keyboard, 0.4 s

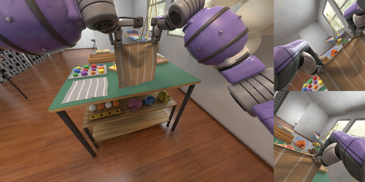R 87 72 534, -10 82 56, -14 -57 81, 0, tips 15 40 125, 22 48 125, 4 50 126, -12 46 122. L -77 72 432, -5 82 58, 7 58 -81, 0, tips 14 -39 125, 22 -50 126, 8 -50 126, -12 -47 122. Base. Head 0 37. Camera 361, 0 60 80, 100 0 0

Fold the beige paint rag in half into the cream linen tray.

B 3 0 0.0
